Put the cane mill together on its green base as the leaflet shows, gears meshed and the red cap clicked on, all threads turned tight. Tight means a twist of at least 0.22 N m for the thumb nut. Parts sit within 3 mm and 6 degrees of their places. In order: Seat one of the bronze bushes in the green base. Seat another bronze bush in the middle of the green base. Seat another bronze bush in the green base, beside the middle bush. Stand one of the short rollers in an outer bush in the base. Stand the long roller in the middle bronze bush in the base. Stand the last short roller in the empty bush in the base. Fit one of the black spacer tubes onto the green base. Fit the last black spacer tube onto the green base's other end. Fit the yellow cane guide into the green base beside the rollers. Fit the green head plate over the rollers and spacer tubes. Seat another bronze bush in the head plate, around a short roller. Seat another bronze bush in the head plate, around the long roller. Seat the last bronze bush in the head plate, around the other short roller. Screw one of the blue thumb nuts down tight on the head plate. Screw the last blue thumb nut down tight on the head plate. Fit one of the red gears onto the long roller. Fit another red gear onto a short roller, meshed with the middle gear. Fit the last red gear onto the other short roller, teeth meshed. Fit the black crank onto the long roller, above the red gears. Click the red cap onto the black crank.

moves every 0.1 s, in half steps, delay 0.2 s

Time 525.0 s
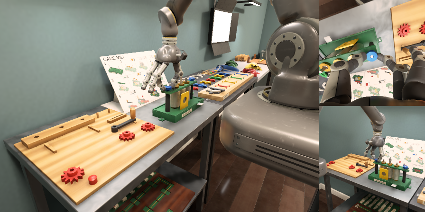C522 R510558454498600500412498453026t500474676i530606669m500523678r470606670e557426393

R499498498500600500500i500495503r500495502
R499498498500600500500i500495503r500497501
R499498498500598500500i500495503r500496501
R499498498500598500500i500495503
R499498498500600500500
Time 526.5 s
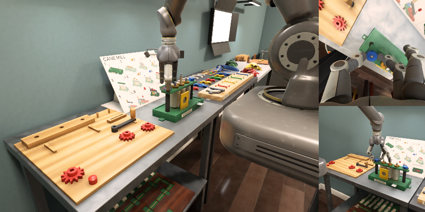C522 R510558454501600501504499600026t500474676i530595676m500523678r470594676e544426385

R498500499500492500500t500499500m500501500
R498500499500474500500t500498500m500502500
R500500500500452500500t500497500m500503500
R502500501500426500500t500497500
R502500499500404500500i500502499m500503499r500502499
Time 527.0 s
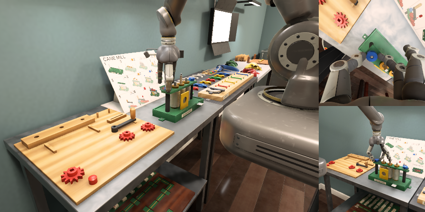C522 R510558454501600502494498600030t500472676i530595676m500526678r470594676e544426385

R500500500500396500500m500502499
R500500500498394499500i500512494m500501500r500512494
R500500500498396499500i500517491r500516491
R502500501500400500500i500516490r500521488
R502500501499400502500i500515490r500514491
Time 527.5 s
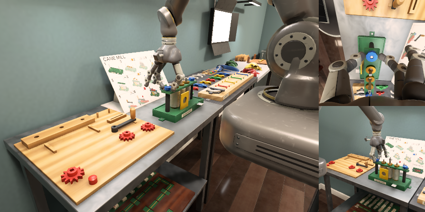C522 R510558453499600501414499551036t500469676i530602673m500529678r470601673e550426388

R500500500500400500500i500512490r500511492
R499500502500398500500i500510492r500508494
R497498503500394500500
R492498512501392502500
R483498522503390505500t500507498
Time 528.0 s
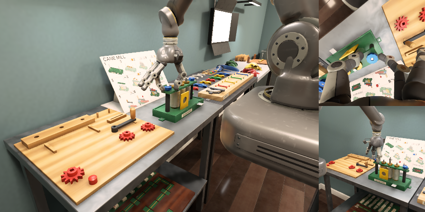C522 R512558451499600498409499458042t500464677i530622659m500529678r470622659e556426392

R473498530505384505500t500507498
R459498534506382508500t500506499
R443496532505394512500
R488506505499500498500m500499500 B500500500
Rt500498501
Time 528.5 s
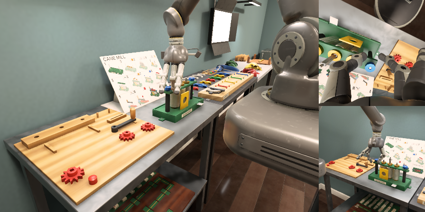C522 R516558452501600498480498402031t500475674i530624657m500529678r470624658e562427395

R533508484t500497502
Rt500496502
Rt500495502
Rt500494502
R500504500t500492502m500501500
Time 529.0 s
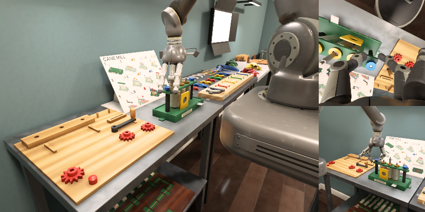C522 R518558451505600495470497405030t500474674i530624657m500528678r470624658e562426395

R498494499t500491502
R496484499499500502500t500491502
R492474500501498502500t500497501
R482478505503496505500t500502500
R466490511504492507500t500503499r500501499
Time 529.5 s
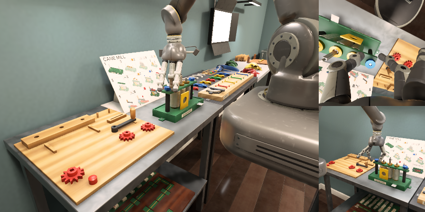C522 R517556451504600496471497404039t500466677i530624657m500529678r470624658e563426393

R466506511505492505500
R478516506503496503500i500501499
R489518503
R498520501501500502500
R499514502
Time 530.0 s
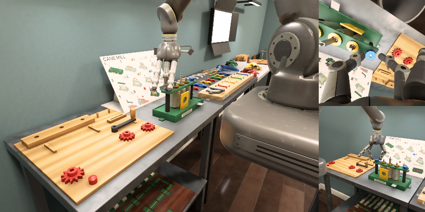C522 R510556453500600499476499403037t500468676i530624657m500529678r470625657e562426394

hold
hold
Rt500501500m500499500
R501498502500502500500t500505500m500495500
R501496504500504500500
R499498502500508500500t500505500m500495500
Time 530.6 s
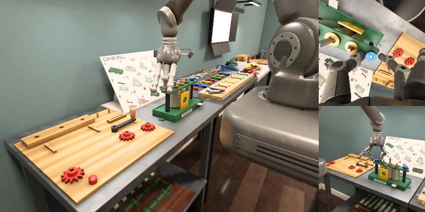C522 R510558453499600499476499403036t500469676i530625657m500528678r470625657e561427395

R500500500500514500500t500501500m500499500
R500500500500530500500t500507498i500497503m500488496r500497503
R500500500500548500500t500514495i500493506m500478491r500493506
R500500500500574500500t500519493i500493506m500471488r500493506
R500498500500596500500i500492506m500472488r500492506
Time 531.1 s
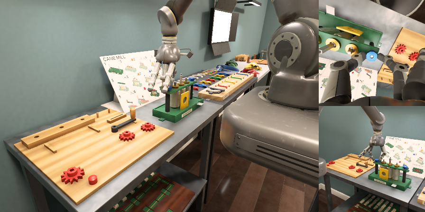C522 R510558454499600499458499409028t500473676i530624658m500524678r470624658e561427395

R500498500500604500500t500518493i500492506m500471488r500492506
R500498500500606500500i500492506r500492506
R500498500500606500500i500492505r500492505
R500498500501606498500i500492505r500492505
R502498501501606498500i500492505r500492505
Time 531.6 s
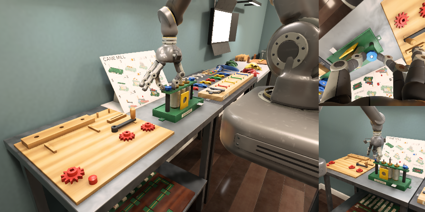C522 R510558454499600500402499480026t500474675i530612667m500523677r470612667e556426392

R502498501500606500500i500492505r500492505
R502498499500606500500i500492504r500493504
R502498499500606500500
R501498498500606500500
R502496499500602500500i500496501r500498501
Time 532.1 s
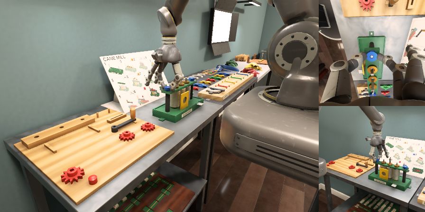C522 R510558454500600501432500573026t500474675i530599674m500523678r470600674e550426388

R502496499500582500500
R501498498500558500500
R501498498500530500500
R501496498500510500500
hold
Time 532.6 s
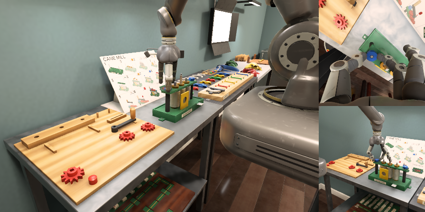C522 R510558454500600501502499600026t500474675i530594676m500523678r470598675e545426385

hold
R502494499500496500500t500514495m500478492
R502492499500490500500t500505499m500492498
R501492498500474500500t500499500m500501500
R502494501498454499500t500498500m500502500
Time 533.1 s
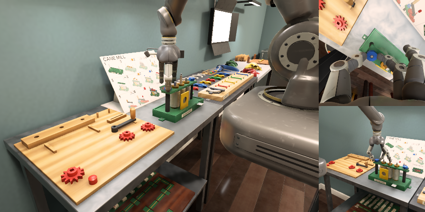C522 R510558454500600501502499600026t500474675i530594676m500524678r470598675e545426385

R500496500498430499500t500497500m500502499
R500500500500412500500t500497500m500501499
R500500500500406500500i500502499m500501500r500502499
R500500500500406500500t500499500m500501500
R500500500500404500500
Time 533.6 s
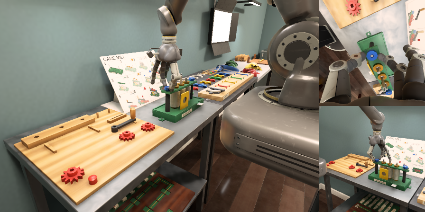C522 R510557454500600501444499583033t500471676i530594676m500527678r470598675e548426386

R500500500500404500500i500509496r500508496
R500500500500404500500t500499500i500515492m500501500r500515491
R500500500500404500500i500521488r500518487
R500500500500406500500i500519488r500514490
R500500500500406500500i500513490r500510492
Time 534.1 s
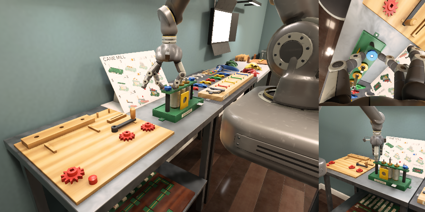C522 R510557454500600501401500514035t500470676i530603672m500528678r470607671e553426389

R500500500500404500500i500506494r500507494
R500500500500406500500i500505496
R502500501500414500500i500503497r500503497
R500500500498424499500
R500504500498444499500i500505496
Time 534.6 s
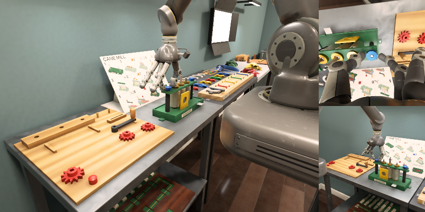C522 R510557453499600500435500424036t500469676i530620661m500529678r470623658e558426393

R500508500500466500500i500503497
R500504500500486500500i500506495
R500500500500496500500
hold
hold
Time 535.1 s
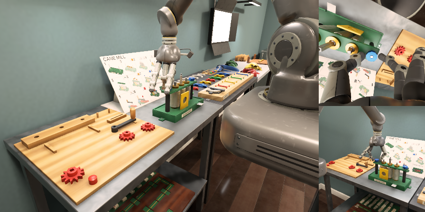C522 R510558454500600499467499406036t500469676i530619662m500529678r470624657e560427395

hold
Rt500504500m500496500
Rt500505500m500495500
hold
Rt500501500m500499500
Rt500514495i500498501m500478492r500497503
Rt500527488i500495504m500459479r500493506
R500500500500504500500t500537481i500493506m500447467r500493506
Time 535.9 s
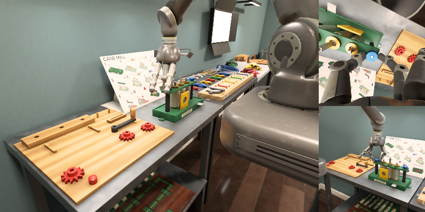C522 R510558454500600499467499406031t500472676i530624657m500526678r470624657e560427395

R500498500500528500500t500536482i500492506m500449468r500492506
R498498499500554500500i500492506m500448468r500492506
R498498499502576501500i500492506r500492506
R498498499502588501500i500492505r500492505
R500498500500592500500i500492505r500492505
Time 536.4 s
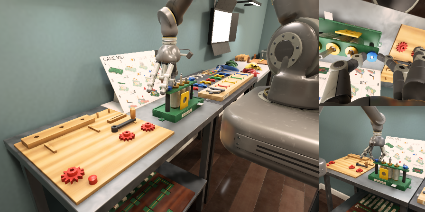C522 R510558454500600499453499412026t500475675i530616664m500524677r470616664e559427395

R500498500500592500500i500492505r500492505
R499498502501592498500i500492505r500492505
R500498500501592498500i500493504r500492504
R500498500500592500500
R502496501500592500500
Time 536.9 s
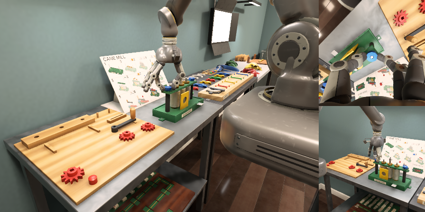C522 R510558453499600500401499485026t500475675i530603673m500524677r470603673e554426391

R502496501500594500500i500498500r500497501
R500498500501592498500
R500498500501580498500i500498501r500498501
R500496500500568500500i500497501
R500498500500552500500
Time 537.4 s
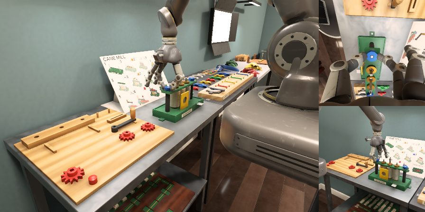C522 R510558454500600501426499567025t500475675i530597675m500523677r470596676e549426388

R500498500500536500500
R501498498500520500500
hold
hold
hold
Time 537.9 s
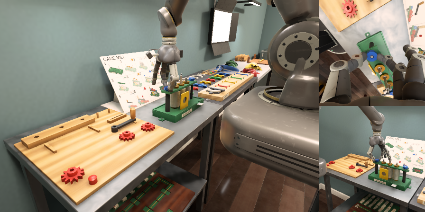C522 R510558454500600501461499592025t500475674i530594676m500523677r470595676e547426386

hold
R502496499
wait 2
Rt500518493m500471488
Rt500499500m500499500
R502496499t500498500m500501500
Rt500497500m500502500
Rt500497500m500502500
Rt500495500i500509496m500504499r500509496
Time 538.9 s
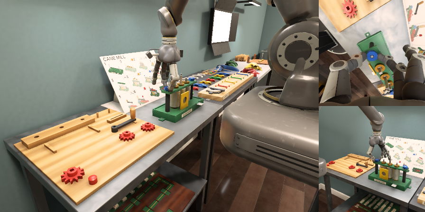C522 R510558453500600501461499592028t500474675i530594676m500525678r470595676e547426386

Rt500495501i500517491m500505500r500517491
Rt500496501i500517491r500520488
Rt500497501i500516490r500519487
Ri500514490r500513490
R500496500i500511491r500509493
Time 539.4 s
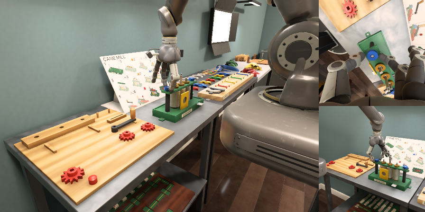C522 R511558453500600501462499592040t500468675i530608669m500531678r470609669e547426386

R500490500i500508494
R500480500t500499500r500504496
R500470500r500502498
R500470500i500501499
R500478500
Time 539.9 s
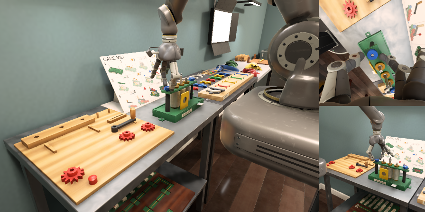C522 R510556453500600501462499592042t500467676i530623658m500532678r470623658e548425385

R499486502
hold
hold
hold
hold
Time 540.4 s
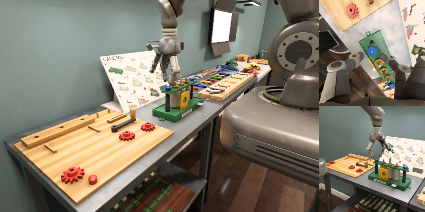C522 R510550454500600501462499592043t500466676i530624657m500532678r470625657e549424383

hold
hold
R500502500
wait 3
Rt500497501m500503501
Rt500483505m500517504
Rt500462505m500538504
Rt500449500m500549500
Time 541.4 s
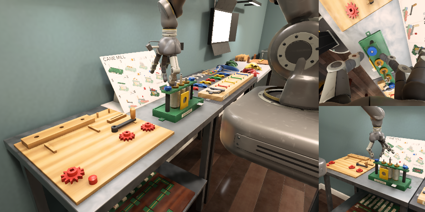C522 R510551454500600501462499592046t500465676i530624657m500534679r470625657e549424383

Rm500542496
hold
Rt500485495
Rt500492497
Rt500495498
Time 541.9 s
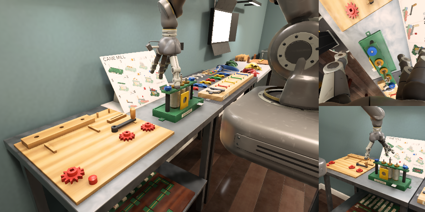C522 R510551454500600501462499592152t500414678i530624657m500589679r470625657e549424383

R497496497t500506499m500492499
R493492490t500511500m500488500
R482494474t500511500m500489500
R469500454501498498500t500510499m500489499
R458508434501496498500t500508499m500489499
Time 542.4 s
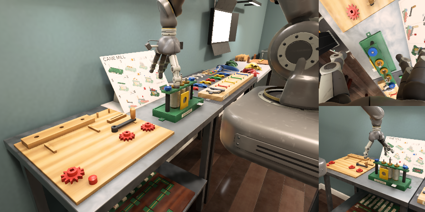C522 R509550452500600501462499592141t500416676i530624657m500580678r470625657e549423382

R448514419500492500500t500507500m500489500
R444518412500490500500t500506500m500488500
R442522409498490499500t500507500m500487500
R442524409498488501500t500507500m500488500
R442524411499488502500t500508499m500488500
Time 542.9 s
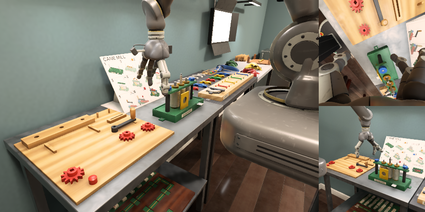C522 R496553432501600501456499590113t500427676i530624657m500563678r470625657e548421375

R442524411500490500500t500509500m500488498
R442526409498490499500t500509500m500488494
R442526411498488501500t500510500m500488488
R444524412499488502500t500510500m500487485
R444524412500488500500t500510500m500489489
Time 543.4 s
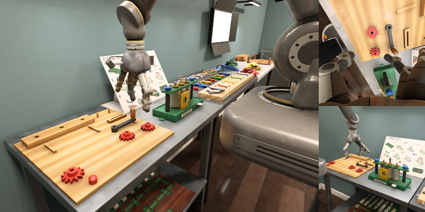C522 R480560406501600500447500585082t500439676i530624657m500544674r470625657e541422369

R442524411500488500500t500509499m500490494
R440526410499488502500t500511492m500498498
R444524412499490502500t500512487m500496499
R444524412498490501500t500512483
R442526409498488499500t500512488
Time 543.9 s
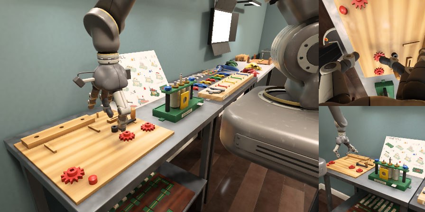C522 R464567382500600501437500578052t500454672i530624657m500530661r470625657e530426364

R442528411500488500500t500509494m500498500
R444530412499490502500t500507498
R451532422499494502500t500496504i500499501m500495498r500499501
R460534437499496502500t500503501i500495504m500484493r500495505
R472532459t500502500i500501500m500501500r500500499
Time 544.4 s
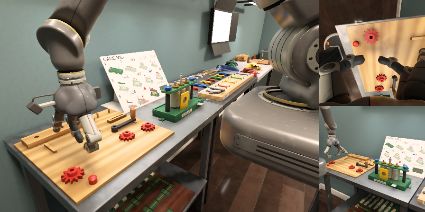C522 R448575357501600500430500572034t500469657i530624657m500527660r470625657e517434356

R488528482t500504498r500501499
R499518498
R501508502
hold
hold
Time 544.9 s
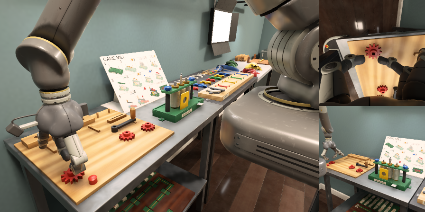C522 R443582350500600500429500571032t500471658i530624657m500526660r470624657e509440352

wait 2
R497506503
R496514507
R496524507
R497530503
R498526501
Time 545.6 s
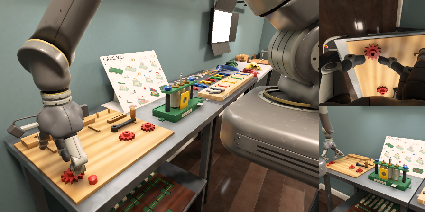C522 R442584350500600500429500571032t500471658i530625657m500526660r470624657e508441353

R500518500
R502510501
hold
hold
Rt500504500m500496500
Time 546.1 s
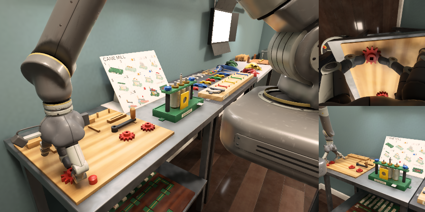C522 R442590351500600500429500571032t500471658i530625657m500527660r470624657e505444353

Rt500505500m500495500
Rt500505500
Rm500495500
Rt500503500m500495500
Rt500503500m500495500
Rt500499500m500499500
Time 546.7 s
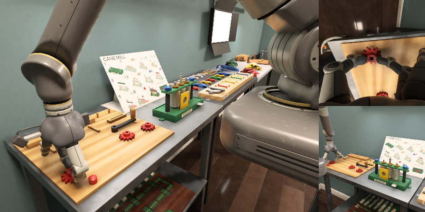C522 R442590351500600500429500571022t500476658i530625657m500521660r470624657e505444353

Rt500501498i500498502m500495497r500498502
Rt500504497i500493506m500490495r500493506
Rt500507496m500487493
R500498500t500506497i500492506m500491495r500492506
R500490500t500505499i500492506m500493498r500492506
R500478500t500505498i500492506m500493497r500492506
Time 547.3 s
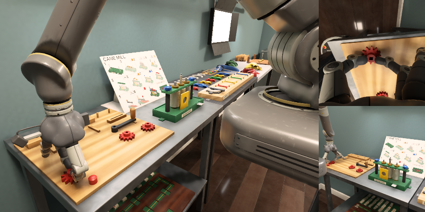C522 R442590351500600500429500571017t500477657i530621660m500517659r470621660e505444353

R506456508t500506498i500492505m500492497r500492505
R513438520t500507497i500493505m500490496r500493504
R527432543t500508496i500494504m500489495r500494503
R544440564t500509496i500494504m500488494r500493504
R555450580500498500500i500496502m500487493r500493504
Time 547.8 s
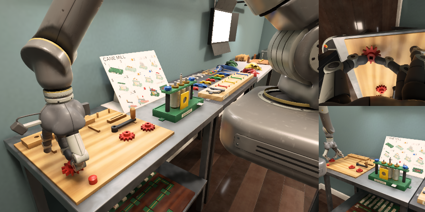C522 R443581353500600500429500571016t500477658i530608669m500517660r470607670e510439354

R557458585501496498500t500510496m500486493r500493504
R559464587501496498500i500497501r500494503
R558468589i500496502
R560470590501498498500t500509495i500495502r500497501
R561470588499496498500i500495502
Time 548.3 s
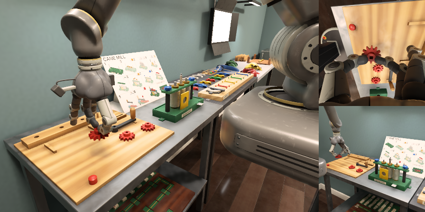C522 R458567374500600500428500569016t500478659i530602673m500517661r470598675e526428362

R559472587
R559472587500498500500
R559472587502496501500
R561472588
R560472590501498498500i500499501r500499500
